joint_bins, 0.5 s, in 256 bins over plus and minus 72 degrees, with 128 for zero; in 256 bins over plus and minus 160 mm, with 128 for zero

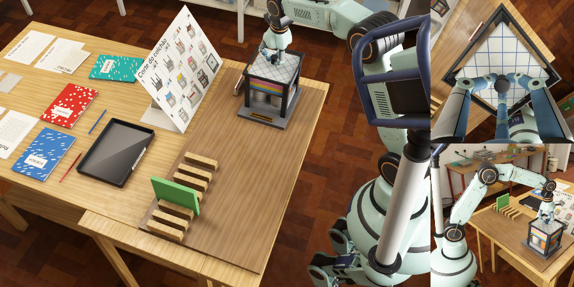R joints 18 21 83 0 62 135, 525 -175 239, 11 -8 -99, -88 -47 -6, 18, tips 0 -17 146, 14 8 147, -16 9 146. Torso joints 276. Base. Camera -40 807 1257, 40 -44 -80, -79 -61 -6

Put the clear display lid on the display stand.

128 128 128 128 128 128 73 128 120 128 136 132 128 119 133 128 128 128 128 128
